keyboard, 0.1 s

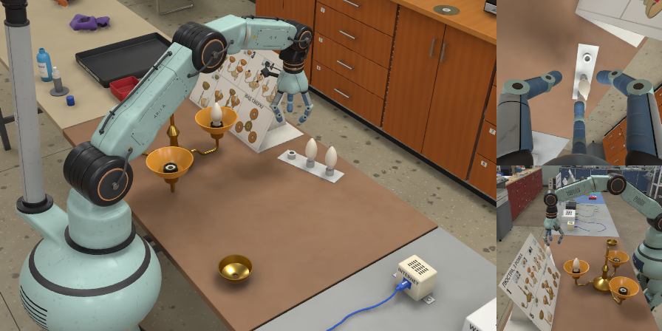R 126 977 1619, -1 100 0, 87 1 49, 57, tips 0 -36 146, 32 18 146, -32 18 147. Base. Camera 1150, 0 58 81, 100 0 0

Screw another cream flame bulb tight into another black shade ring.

> d16 f10 s6 q9
